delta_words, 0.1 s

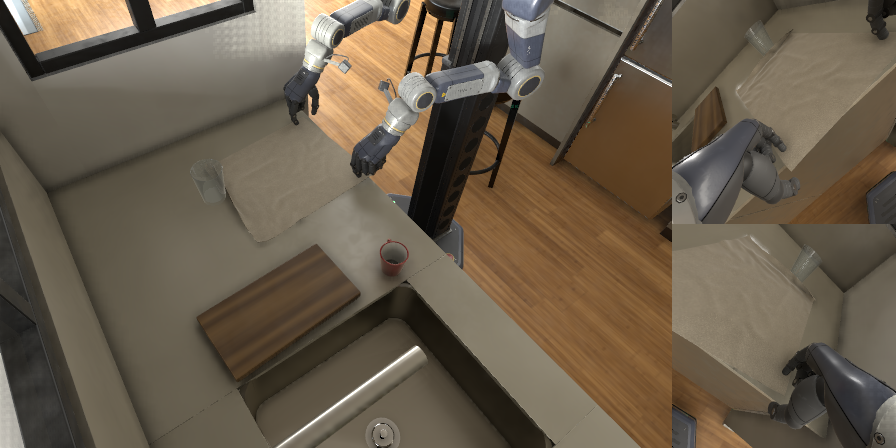R -73 822 1019, 7 100 6, -77 10 -63, 29, tips 15 17 124, 14 78 125, 6 44 74, -10 40 66, -22 39 60. L 101 823 811, 8 100 4, 90 -9 43, 28, tips 15 -17 125, 15 -76 125, 6 -44 75, -10 -40 66, -22 -39 60. Camera 1795, 1 79 61, 100 -2 0

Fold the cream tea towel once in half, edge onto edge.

R right 25 down 2 away 5 ccw 3 tipright 1 close 1t500500500i501498500m500500500r500500499l501500500 L right 14 down 2 near 6 ccw 1 tipright 1 open 1t500500500i499499501m500500500r500499499l500500500
